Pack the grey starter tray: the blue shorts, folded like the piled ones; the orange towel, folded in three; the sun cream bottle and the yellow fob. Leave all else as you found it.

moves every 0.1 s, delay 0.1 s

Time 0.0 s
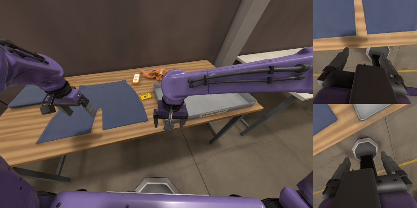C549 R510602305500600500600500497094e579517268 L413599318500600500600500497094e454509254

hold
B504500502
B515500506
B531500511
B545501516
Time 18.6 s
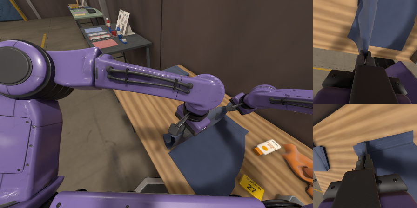C549 R604622343511589545549534420008e607526250 L524598294500600500552500415009e441530291

hold
hold
hold
hold
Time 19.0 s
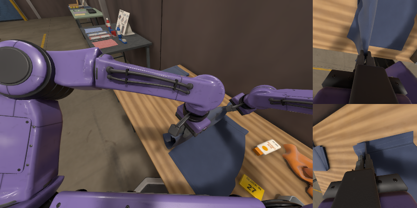C549 R604622343511589545549534420008e607525250 L524599294500600500552500415009e442530291

hold
hold
hold
hold
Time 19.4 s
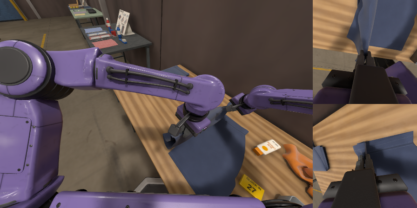C549 R604622343511589545549534420008e607525250 L524599294500600500552500415009e441530291

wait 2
R498499502 L499499501 B500500499
R498499503 L499499502 B499500497
R497499505 L498499504500499500500 B497500495
R497500506500499500500 L498500505 B496500493
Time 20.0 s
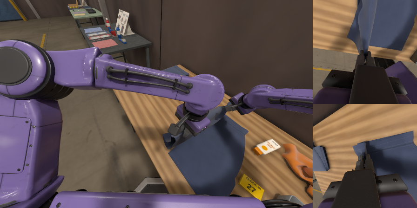C549 R603622344511589545549534420008e606525250 L524598294500600500552500415009e441530291

R496499508 L497500506 B495500491
R495500511500498500500 L496500507500499500500e496504504 B494500488
R493500515 L495500510500498500500 B493500486
R490499517500498500500 L494499511500497500500 B492500484
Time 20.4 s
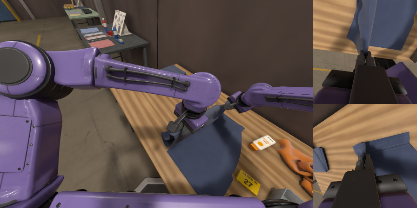C549 R602622346511589545550534420008e606526253 L524599296500600500553500415009e441531292

R487499520500497500500e498507517 L493499512500497500500 B491500483
R485499523500497500500e498508519 L491500513500497500500 B490500481
R483500525501496500500 L490500514500497500500 B490500480
R481500527501496500500 L488500516500496500500 B489500478
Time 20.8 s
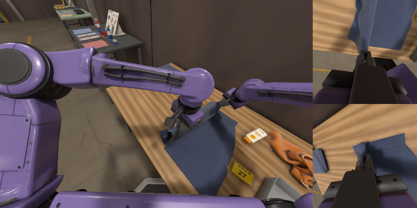C549 R598622354509589545553534422008e605528259 L521598301500600500556500417009e438532293

R479500529501495500500 L487500518500495500500 B488500477
R476499531500495500500 L485500518500495500500 B487500476
R474499532500495500500 L484499518500495500500 B487500475
R473499533500495500500 L483499519500495501500e487504502 B487500475
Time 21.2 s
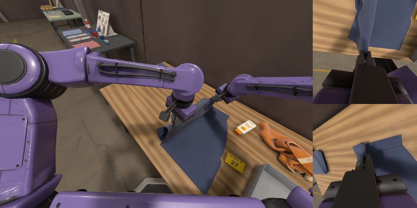C549 R591622363507589545557534425008e602530268 L517599306500600500560500420009e434532293

R471500533501494500500 L483499520500494501500 B487500474
R470500534501494500500 L482500520500494500500 B486500474
R469499533501494500500e486515527 L482500519500494500500 B486500473
R467498533501494500500 L480500518501494500500 B486500474
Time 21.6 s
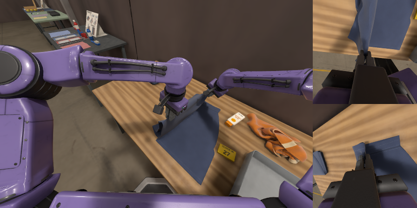C549 R583622373504589545561534428008e598533275 L512598312500600500565500424009e431533293

R466499532500494500500 L480500518501494500500 B487500474
R466500532500494500500 L479500518500494500500 B487500474
R465500531500494500500 L479500517500494500500 B487500475
R465500530501494500500 L479499516500494500500e485504500 B487500476
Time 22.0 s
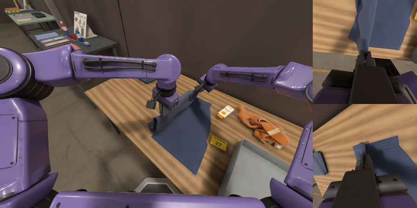C549 R571622385501589545566533433008e591539286 L505599319500600500571500429009e425533293

R465499528501494501500 L479499514500494501500 B488500477
R466499526501494501500 L479499513500494501500 B489500478
R467500525501494500500 L480500513500494500500 B490500480
R467500523501494500500 L481500512500495500500 B490500482
